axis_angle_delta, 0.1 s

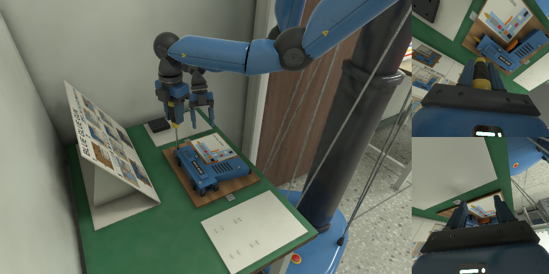R 366 -247 827, 9 49 -87, -98 18 0, 60. L 502 -136 965, 0 0 -100, -52 86 0, 30. Base. Camera 661 542 1432, -28 -73 -62, -93 37 -1

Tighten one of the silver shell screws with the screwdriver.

right position: 0.1 0.0 0.0
left position: 0.0 0.0 -0.3; rotation: 0.00 0.00 -1.00 29.5; gripper: 0.0
base: 0.0 0.0 0.0
